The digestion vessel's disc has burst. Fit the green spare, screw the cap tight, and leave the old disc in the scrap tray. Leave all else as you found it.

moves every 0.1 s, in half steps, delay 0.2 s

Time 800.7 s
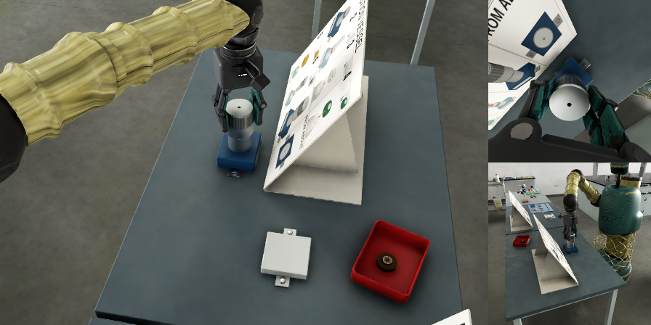C546 R498669448501600502401502488055e426592352

hold
R498498499500500500500
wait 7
R500498500500500500512
hold
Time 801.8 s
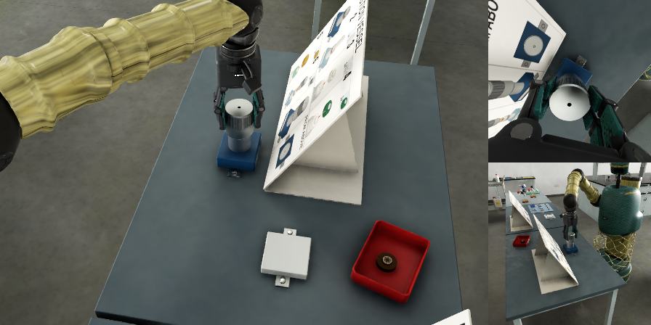C546 R498669448501600501400502493055e425592352

hold
hold
R498502499500496500500
R497504498499460502500e537532473
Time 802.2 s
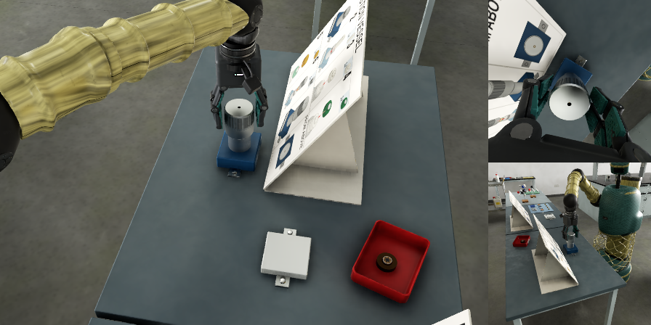C546 R498669448501600501400502493067e425592352

R498504496499418502500e557552454
R503504495499396502500
R498498499500390500500
R495496504500390500500
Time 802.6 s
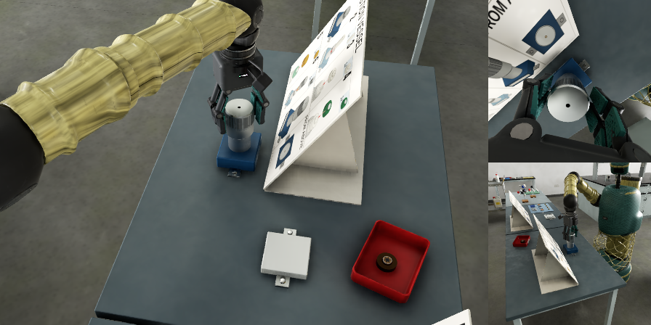C546 R498670447500600500416500446067e433600346

R500500500502390501500
R501502498502390501500
R498500499500392500500
R497498501500398500500
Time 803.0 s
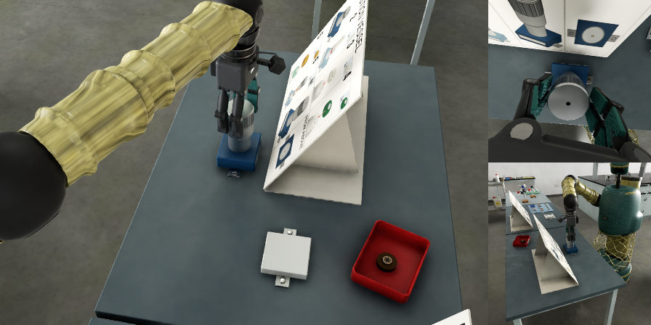C546 R497669447500600501483501401067e438606342

R499500502500404500500e506510497
R500500500500404500500
R497498501500402500500
R500500500502398501500
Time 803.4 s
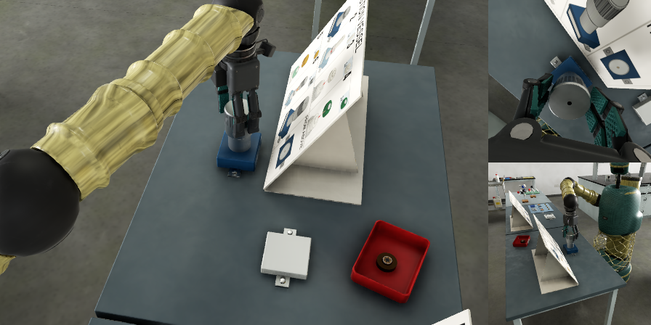C546 R497669447500600500555500416067e440609341

R501502498502396501500
R500500500500396500500
R499500502501396498500
R499498502500396500500e506514497
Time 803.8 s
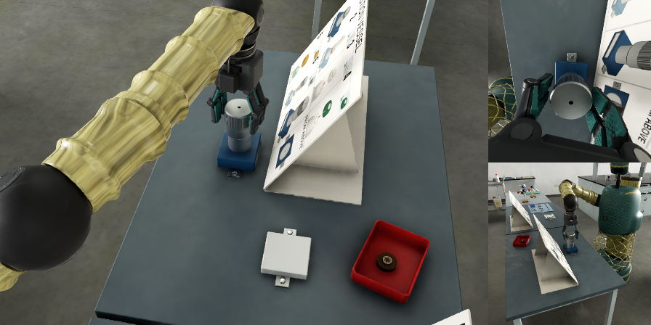C546 R497669447500600500598500478067e443614340

R498498499500396500500
R497500501500396500500
R499502502500396500500
R500500500500396500500
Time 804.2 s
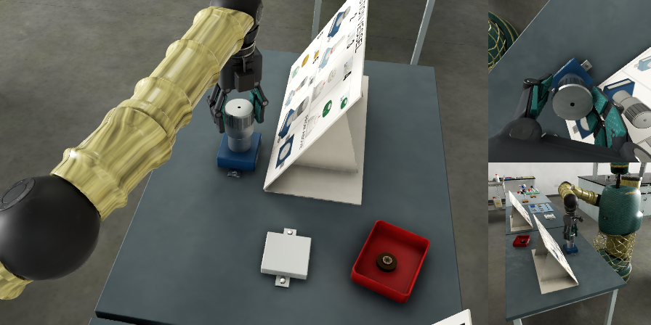C546 R497669447500600500585500553067e445618339

R500498500500396500500
R500500500500396500500
R498500499500396500500
R497500501500398500500
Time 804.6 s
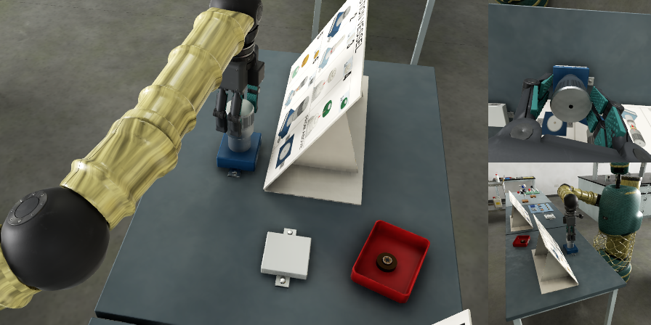C546 R497669447500600500522500598067e447622338

R500498500500430500500
R499500502500472500500
hold
R500500500500500500477
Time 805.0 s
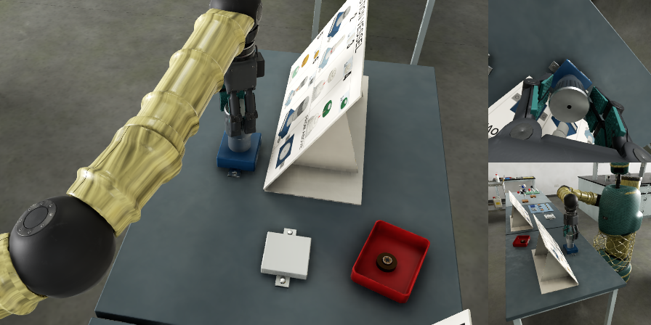C546 R497669447500600500471500596067e448624338

hold
hold
hold
R498500499500504500500
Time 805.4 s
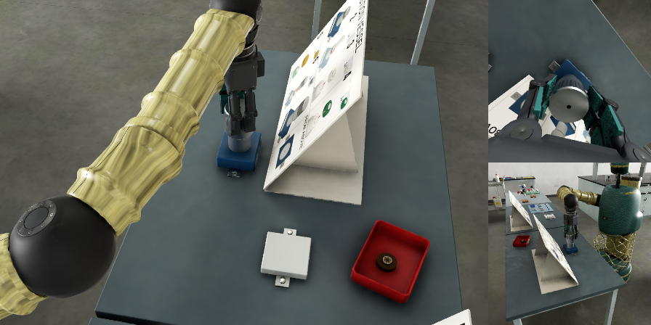C546 R497669447500600500471500596056e448625338

R498500499500536500500e487466502
R498500499500576500500
R498500499498600499500
R499500497497606501500e487474506
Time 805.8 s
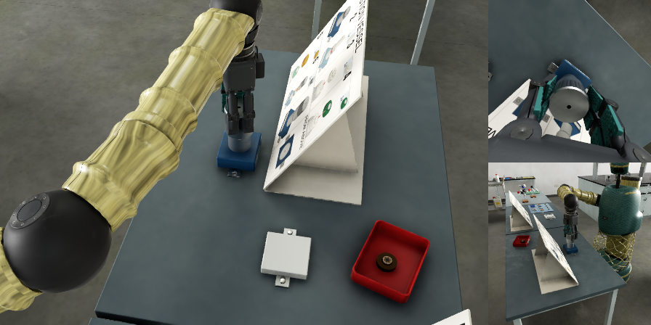C546 R497669448500600501498499600056e446620338

R499500497499606502500
R500502496497606501500
R499502495497606501500
R498502492497606501500
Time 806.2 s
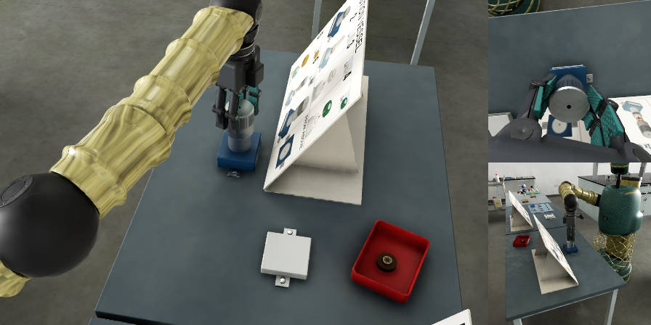C546 R497669448500600501569499572056e444615340

R498502492497606501500
R496502491496606502500
R494502490498604503500e485474505
R494502490498600503500e489480503
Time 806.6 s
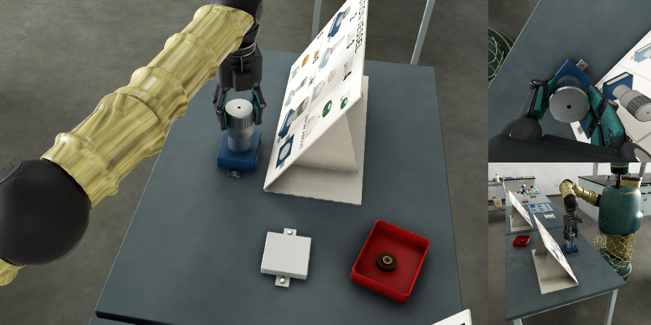C546 R498669449501600501600499502056e442611341

R493502492496596502500e494488503
R492502493496600502500
R492502493498606503500
R492502493498610503500
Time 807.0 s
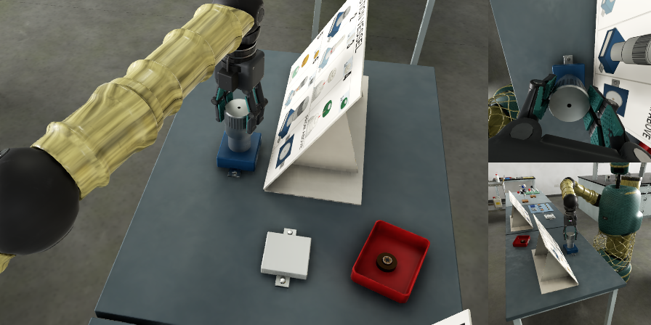C546 R498669448501600502576500434056e439607342

R492502493498610503500
R493502496496610502500
R493502496496610502500
R493502496498610503500e475474520
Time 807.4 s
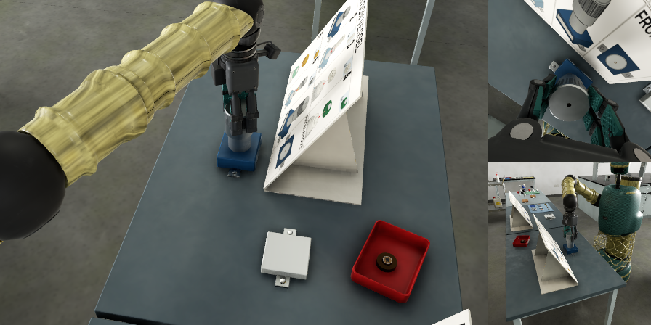C546 R498669448501600502504502400056e436602344

R493502496498610503500e475474523
R495502497496598502500
R495502497496582502500e487490514
R495502497496562502500
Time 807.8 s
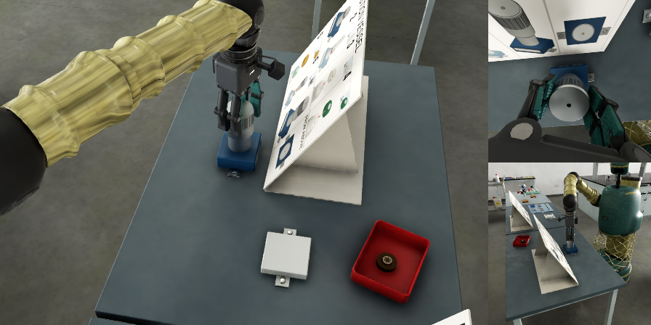C546 R498669448501600502432502426056e431597347

R495502497496548502500e501504503
R495502497496540502500e508510498
R495502497498536503500
R495502497498532503500
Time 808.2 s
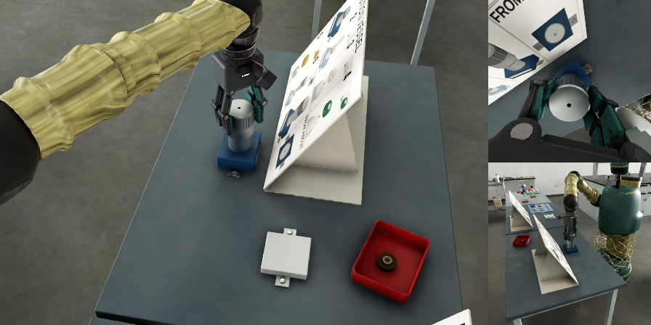C546 R498669448502600501410502457056e431597347

R494502499498528503500
R495502497499520502500
R495502497
hold
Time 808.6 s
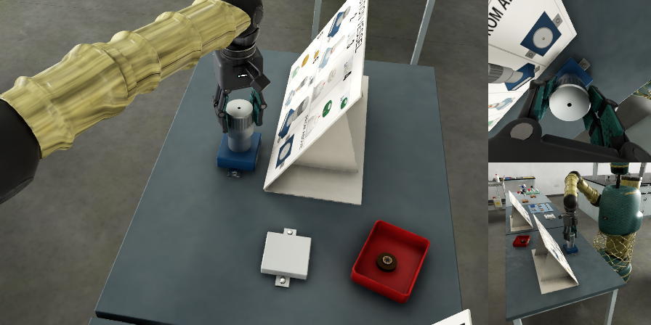C546 R498669448501600501404501473056e430596348

hold
R498498499500500500500
hold
hold
hold
R500500500
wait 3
R500500500500500500516
hold
hold
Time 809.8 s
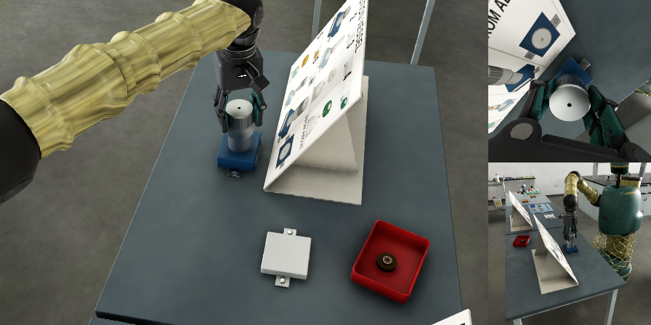C546 R498669448501600501403501474055e430597348

hold
R498496499500500500515
R497482498499504502500
R495464497499504502522
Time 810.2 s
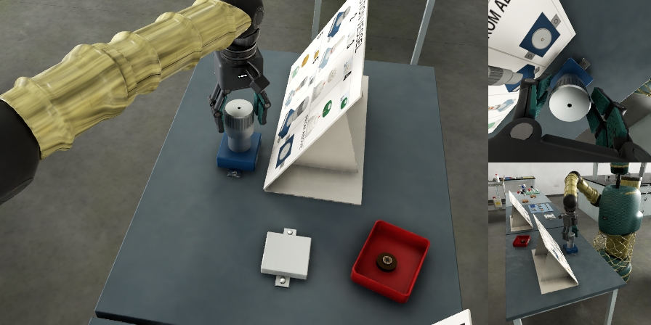C546 R498669448501600501403501474075e430596348

R493442496499498497500
R491426492502492492515
R483430485508486486500
R477444480513482482500
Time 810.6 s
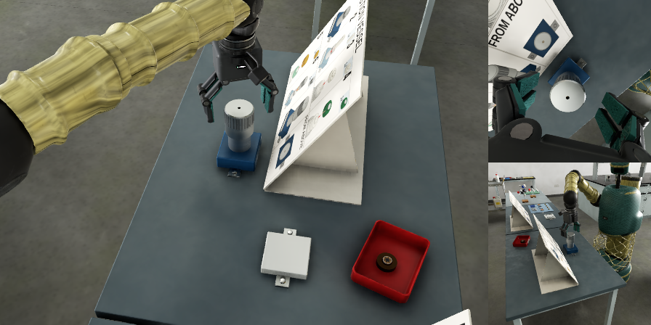C546 R497660447502600501404502474107e427591346

R475458476514478480500
R474468478512478479500
R474476478512478479500
R474480478512478479500
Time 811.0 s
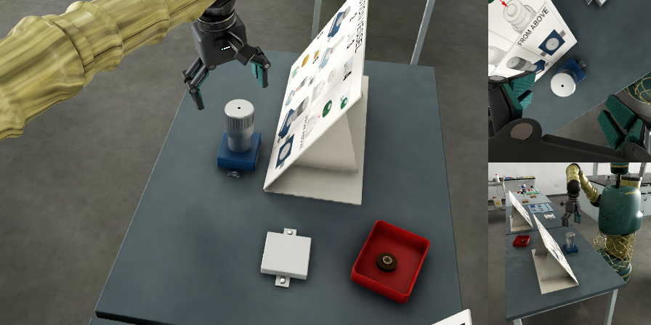C546 R492649443515598511410518461112e422579332

R475484479511480481500
R478488482511482485500
R487494490507490492500
R496498495
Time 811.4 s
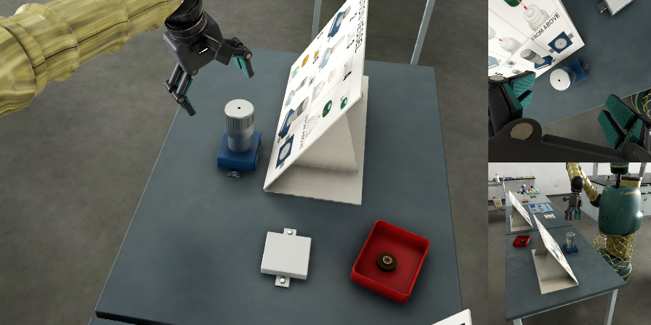C546 R486645438527594522421535450112e418571318

R499500502500500500500
hold
hold
hold
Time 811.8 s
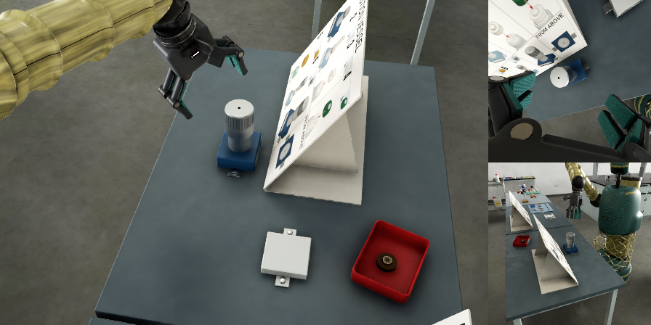C546 R485645437529592525423538449112e417571316

hold
hold
hold
hold
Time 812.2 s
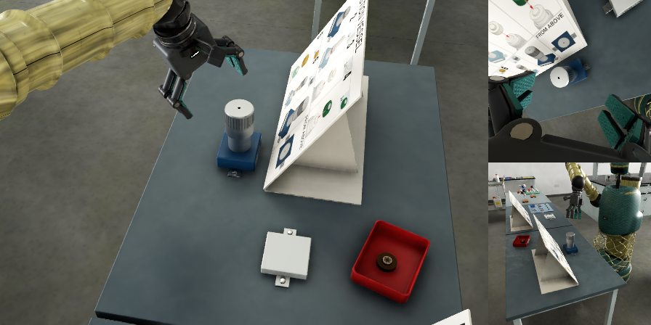C546 R485644437529592525423538449112e418571316

hold
hold
hold
hold
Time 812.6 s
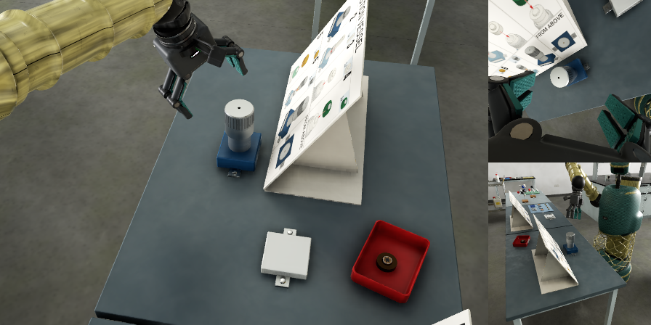C546 R485644437529592525423538449112e418571316

done
